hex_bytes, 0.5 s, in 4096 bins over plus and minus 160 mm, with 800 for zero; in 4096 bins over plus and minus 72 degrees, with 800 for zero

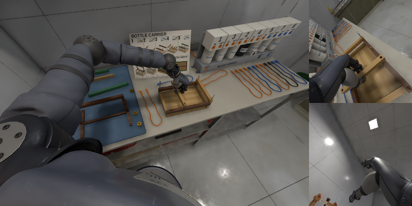R 137 -265 269, 23 2 97, -5 -100 3, 96, tips 15 -12 123, 21 106 124, 4 106 125, -13 107 122, -28 104 102. L 143 539 456, -11 99 -2, -98 -12 -16, 13, tips 15 -32 125, 21 -60 126, 4 -59 125, -12 -56 122, -28 -56 109. Base. Head 25 55. Camera 643, 0 82 57, 100 0 0

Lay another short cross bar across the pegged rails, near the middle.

80080080080080080000080080080080080080080080080080080080080080080080980286780681C855FFF800800800800800800800800800800800800800800800800800800800800
